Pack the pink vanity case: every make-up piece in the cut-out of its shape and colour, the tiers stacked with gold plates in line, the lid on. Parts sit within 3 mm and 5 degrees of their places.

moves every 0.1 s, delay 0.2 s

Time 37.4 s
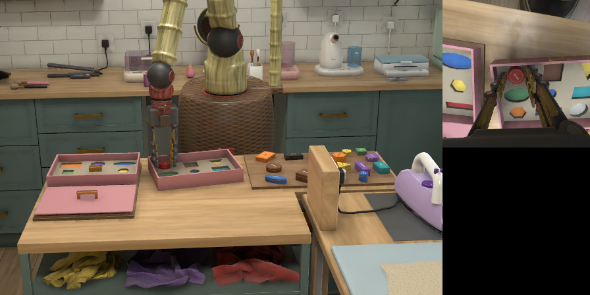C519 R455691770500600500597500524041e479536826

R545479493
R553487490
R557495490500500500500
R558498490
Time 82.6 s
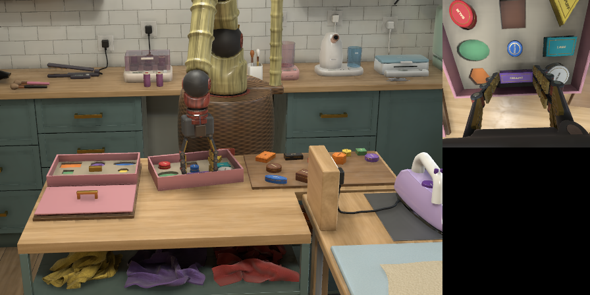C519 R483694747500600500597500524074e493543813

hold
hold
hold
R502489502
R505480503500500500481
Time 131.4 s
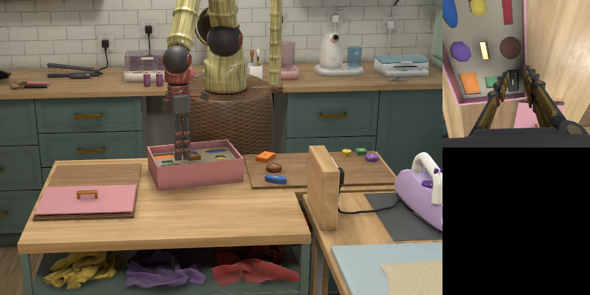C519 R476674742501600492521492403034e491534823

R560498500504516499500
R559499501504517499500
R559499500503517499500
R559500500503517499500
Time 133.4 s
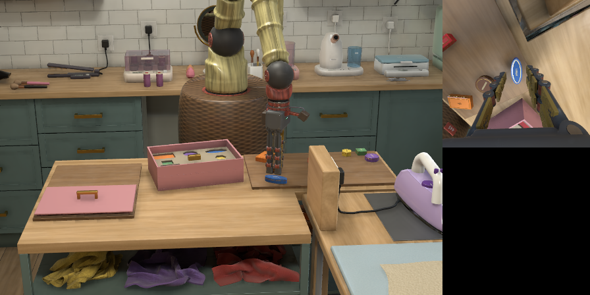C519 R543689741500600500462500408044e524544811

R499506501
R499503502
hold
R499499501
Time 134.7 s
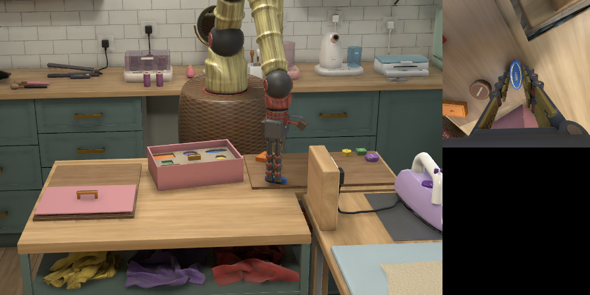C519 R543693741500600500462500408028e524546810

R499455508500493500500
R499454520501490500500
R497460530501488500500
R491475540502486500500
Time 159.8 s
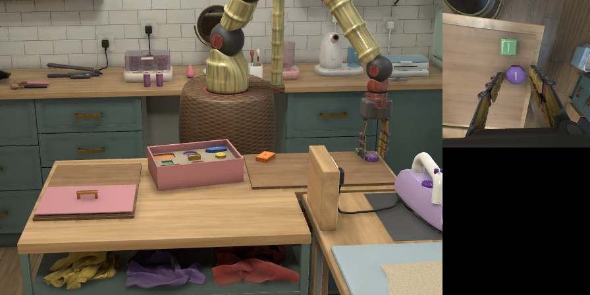C519 R626693786500600500598500521053e567550833

hold
hold
R499499501500500500493
R499499501500500500504
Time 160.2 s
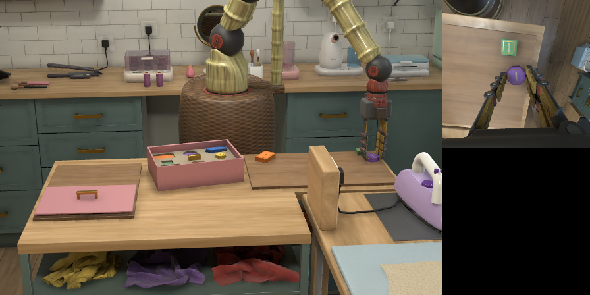C519 R626693786500600500598500521042e567550833

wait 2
R499489501
R498478501
R492463500
R481455500
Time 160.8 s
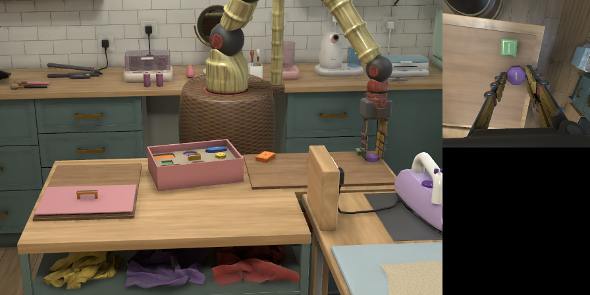C519 R626691786500600500598500521041e565548834

R467457498
R454466497
R445479497
R442488497
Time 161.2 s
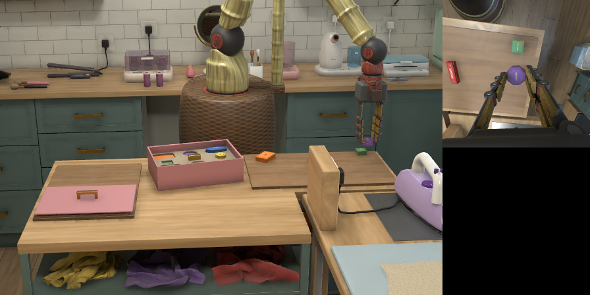C519 R616675786501600500598499521041e554536839

R440495497
R440498497500499501500
R439499498
R439500497
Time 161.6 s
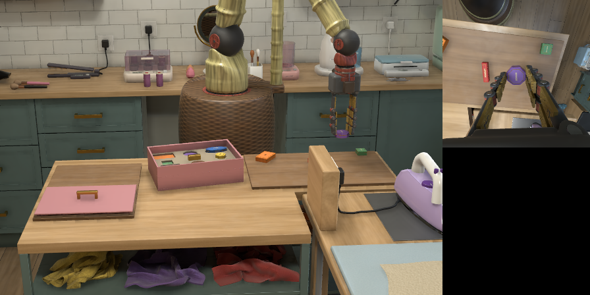C519 R593671784501600500598499521041e540530841

R439500497500499501500
R440500497
R440499497
R439500497
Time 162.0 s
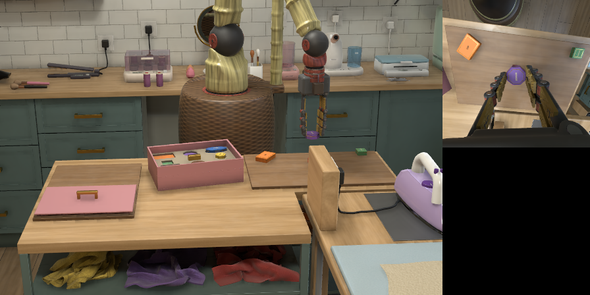C519 R569672782501600500597499523041e528526843

R439500497500499501500
R439500497
R440499496
R440500497
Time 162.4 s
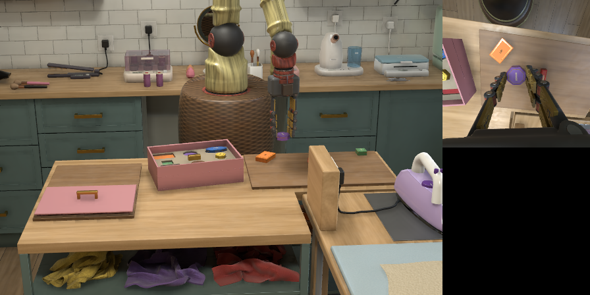C519 R545672780502600500597498523041e518524844

R439500497
R439500497500499502500
R439500496
R439500496500499501500
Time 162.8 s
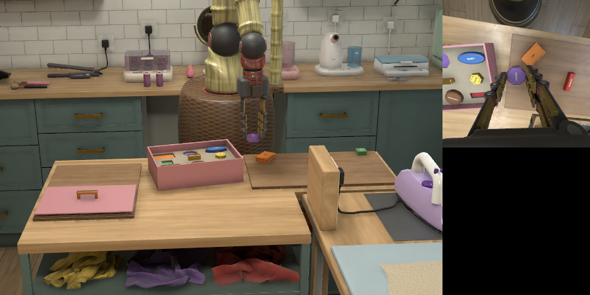C519 R521673779501600500597499524041e509523845

R439500496
R440500497
R444500497
R450500497
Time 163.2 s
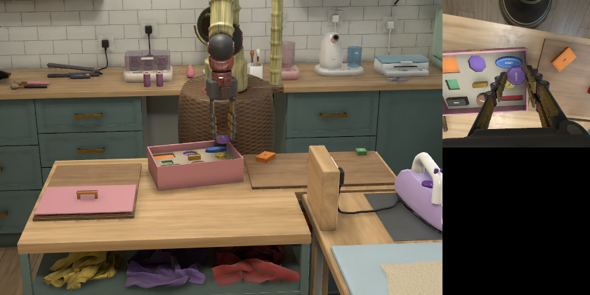C519 R496673776502600500597498525041e500524843

R462499498
R474499499
R486499499
R495499500
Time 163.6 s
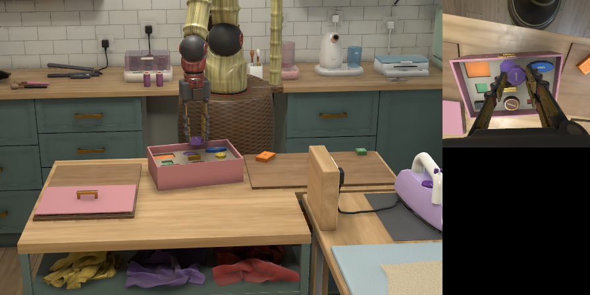C519 R478673775501600500597499525041e494525841

hold
hold
hold
hold
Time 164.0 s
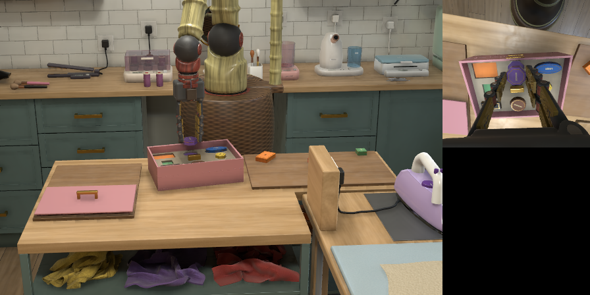C519 R476674775500600500597500525041e493525841

R501498500
hold
hold
hold
R499505503500499500500
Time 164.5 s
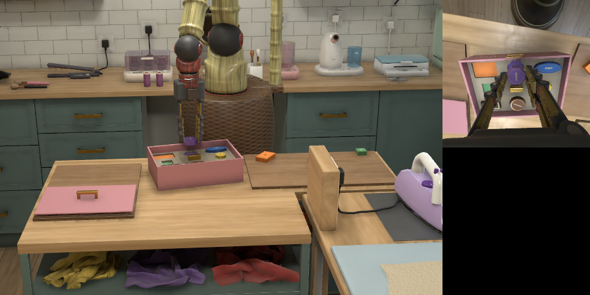C519 R476673775500600500597500525041e493525841

R498512503500498500500
R499517503
R499516502
R500514502499500500500
R500509502
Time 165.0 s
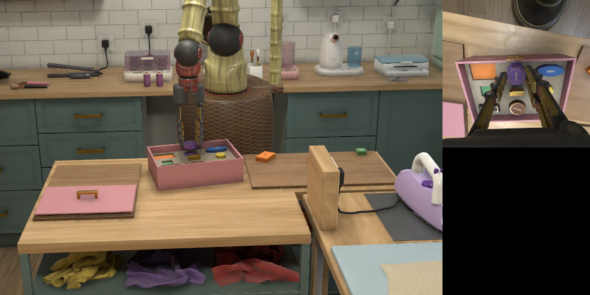C519 R476679775500600501596500526041e492528837

R500505501
R500502501500500500510
R500501501500500500505
R500500501
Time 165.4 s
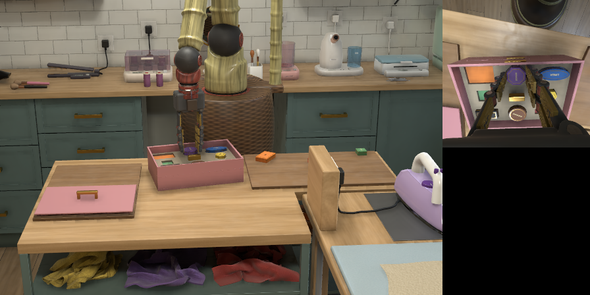C519 R476683775500600500596500526041e491529835

hold
hold
hold
hold
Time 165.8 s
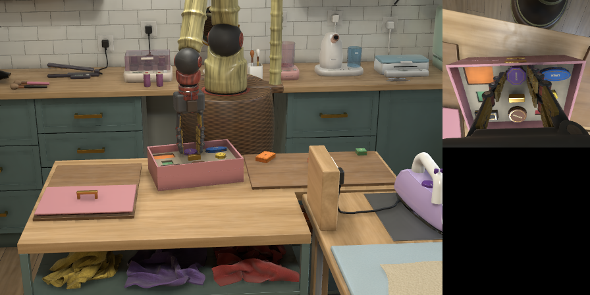C519 R476684775500600500596500526047e491530835

R500499501
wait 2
R501489501
R504480502500500500532
R517474505500498500500
R532475508500496500500
R547481511500490500500
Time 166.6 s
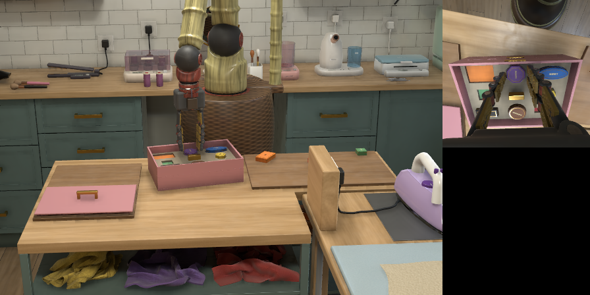C519 R477679776500600500596500526047e494526839

R555489513500485500500
R558496514501480500500
R557498513500477499500
R557500513500476499500
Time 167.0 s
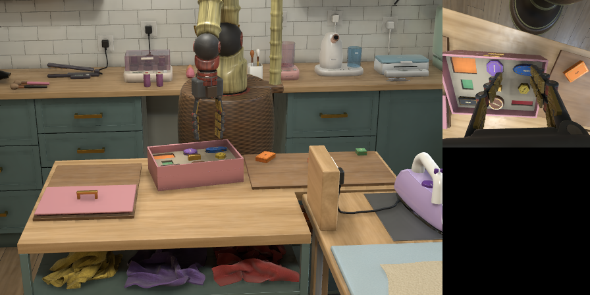C519 R496673780499600499591501541071e503522847

R557501514500476498500
R557505514501476498500
R555510513501477498500
R546519511501481499500
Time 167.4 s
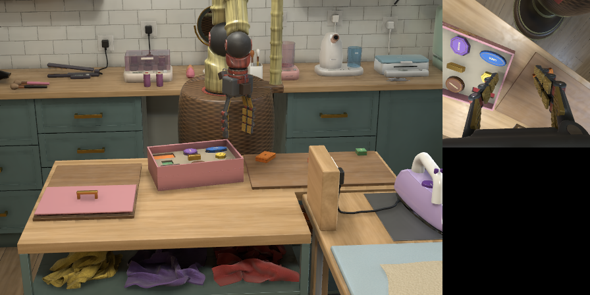C519 R519673785499600499573501569079e511522849

R536525509500485498500
R520526506500491498500
R508521504500495498500
R501511502
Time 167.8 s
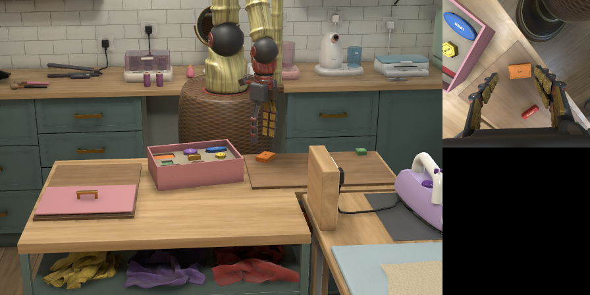C519 R537682789499600500554501584079e519526843

hold
hold
hold
hold
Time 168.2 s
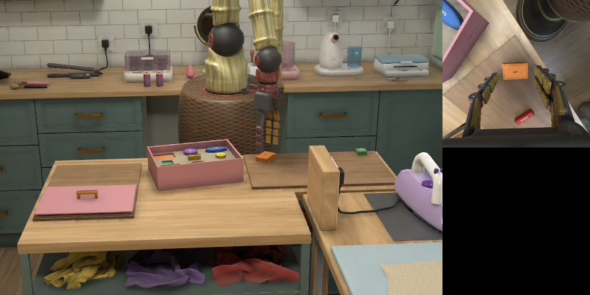C519 R538686790500600500552500586079e520528841

R499507500
R498514500
R498516501500501500500
R499512500500501500480
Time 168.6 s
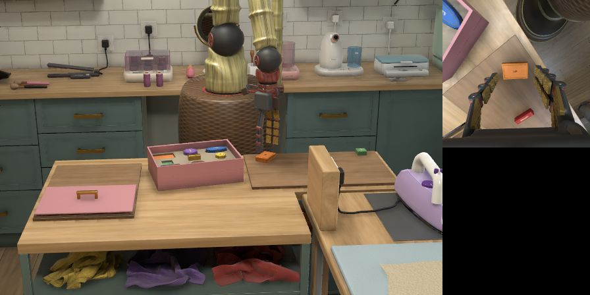C519 R538688790500600500552500586079e520530839

R499507502
R499503502
R499501501
hold
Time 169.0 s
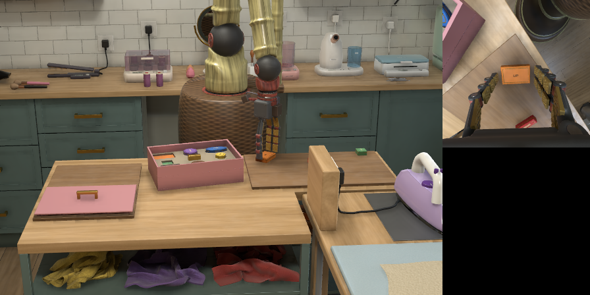C519 R538693789500600501552500585079e521532836

hold
R499498501
hold
hold
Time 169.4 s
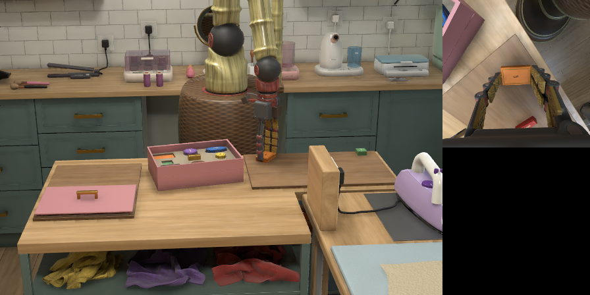C519 R538694789500600500552500585063e522532835

R499498501499500500493
R499498501499500500504
hold
hold
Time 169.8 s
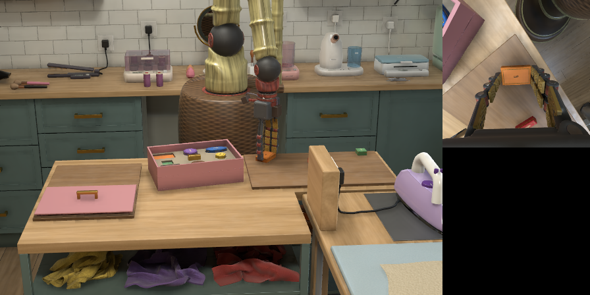C519 R538693789500600500552500585063e521532836

hold
hold
hold
R498498501
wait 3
